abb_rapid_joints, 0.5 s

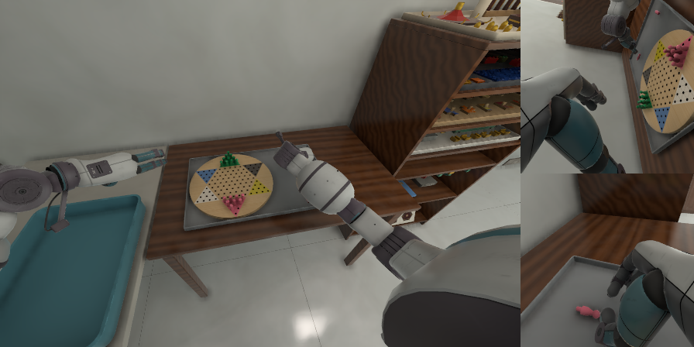R joints 38 35 -16 99 -9 -93 123, 735 -497 45, 54 -9 -84, -18 -98 -1, 9, tips 24 37 133, 26 79 136, 8 54 92. L joints 63 52 -42 114 80 -40 -67, 731 113 266, 72 -24 -66, 12 97 -22, 119, tips 21 14 152, 30 -130 154, 6 -130 154. Torso joints 481. Base. Camera 188 -35 685, 62 -30 -72, -44 -90 0
T_ROB_R: MoveAbsJ [38.0,34.7,-15.7,98.5,-9.2,-93.3,123.0], vmax, fine, tool0;
T_ROB_R: g_MoveTo 9.1;
T_ROB_R: Set_thumb [24.0,37.3,133.3];
T_ROB_R: Set_index [26.0,79.3,135.6];
T_ROB_R: Set_middle [8.3,54.2,92.5];
T_ROB_L: MoveAbsJ [62.8,51.5,-42.4,114.5,79.7,-39.7,-67.0], vmax, fine, tool0;
T_ROB_L: g_MoveTo 119.0;
T_ROB_L: Set_thumb [21.4,13.6,151.9];
T_ROB_L: Set_index [29.9,-129.7,153.6];
T_ROB_L: Set_middle [5.8,-130.2,154.5];
Set_torso [481.2];
Set_base [0.0,0.0,0.0];

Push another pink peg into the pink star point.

T_ROB_R: MoveAbsJ [39.6,33.2,-16.6,95.1,-10.7,-92.5,123.8], vmax, fine, tool0;
T_ROB_R: g_MoveTo 9.4;
T_ROB_R: Set_thumb [24.1,36.5,133.3];
T_ROB_R: Set_index [25.7,79.1,135.6];
T_ROB_R: Set_middle [8.8,54.0,92.4];
T_ROB_L: MoveAbsJ [62.9,51.4,-42.4,114.3,79.9,-39.7,-67.2], vmax, fine, tool0;
T_ROB_L: Set_thumb [21.4,13.5,151.9];
T_ROB_L: Set_index [29.9,-129.6,153.6];
T_ROB_L: Set_middle [5.8,-130.1,154.5];
Set_base [-0.1,-0.1,0.0];
